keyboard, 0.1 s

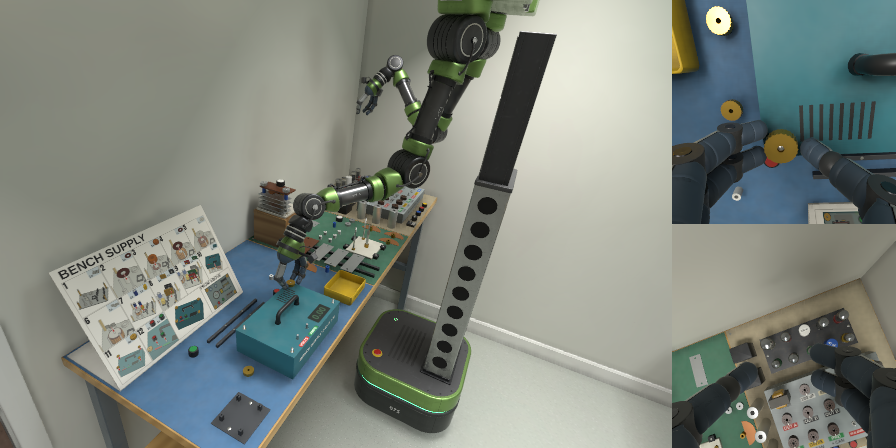R 153 313 1775, -31 93 21, 67 6 74, 42, tips 0 -30 145, 12 29 147, -12 29 146. L -75 662 888, 2 100 3, -59 3 -81, 26, tips 0 22 144, 12 -22 147, -12 -21 146. Base. Camera 1556, 4 46 89, 100 -9 0

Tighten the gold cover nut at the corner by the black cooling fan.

R> x1 L> z5 thumb 0 2 0 middle 0 2 0
